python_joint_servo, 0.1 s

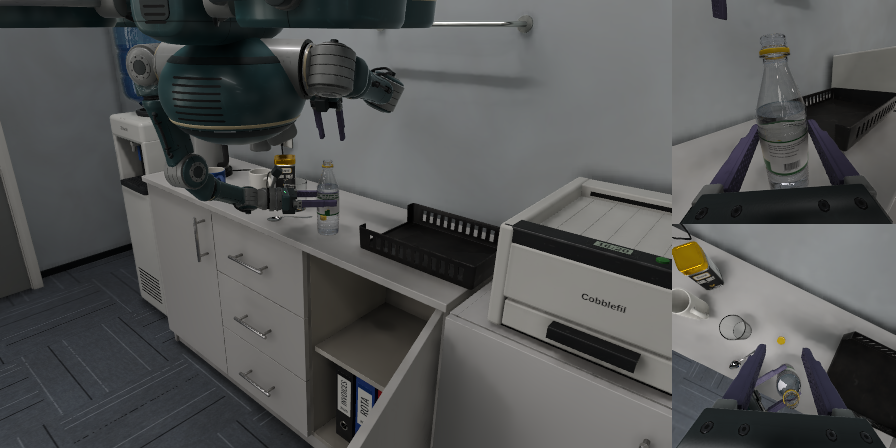R joints 71 18 -66 95 52 -102 -111, 424 -67 1065, 37 -3 -93, -8 -100 0, 52. L joints 1 -5 -16 61 107 -46 56, 336 -88 903, 49 -87 -7, -87 -49 0, 68. Torso joints 658. Camera -889 -497 1357, 88 28 -38, 30 -95 0
right.servo_j([1.243, 0.317, -1.148, 1.662, 0.902, -1.783, -1.933])
right.gripper.move(0.052)
left.servo_j([0.011, -0.092, -0.271, 1.068, 1.860, -0.811, 0.977])
left.gripper.move(0.068)
torso.move(0.658)

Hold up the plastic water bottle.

right.servo_j([1.242, 0.317, -1.148, 1.662, 0.902, -1.782, -1.933])
left.servo_j([0.046, -0.119, -0.266, 1.008, 1.863, -0.809, 0.948])
left.gripper.move(0.066)
